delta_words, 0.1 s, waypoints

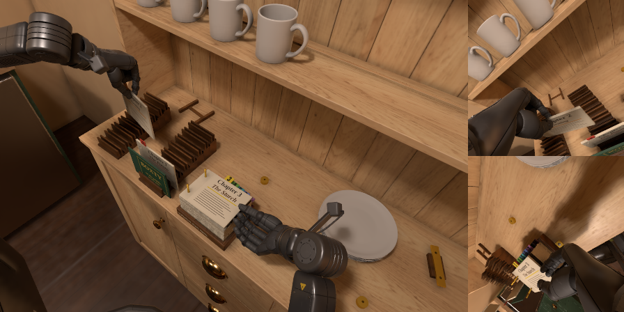R 44 603 350, -74 6 67, 15 99 7, 12, tips 15 32 125, 20 60 126, 5 59 124, -12 56 122, -28 56 109. L -244 463 602, 5 100 7, -59 9 -81, 0, tips 15 -40 124, 18 -55 126, 6 -45 63, -10 -42 56, -22 -41 51. Base. Camera 726, 2 76 65, 100 -3 0

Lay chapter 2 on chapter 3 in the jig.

R right 5 up 14 near 4 tipaway 9 ccw 1 tipright 7 open 8t500497499i500505500m499504501r500509500l500510500 L right 56 up 4 near 51 tipaway 0t502486494i501514494m500501501r500499499l501501501 B500500500
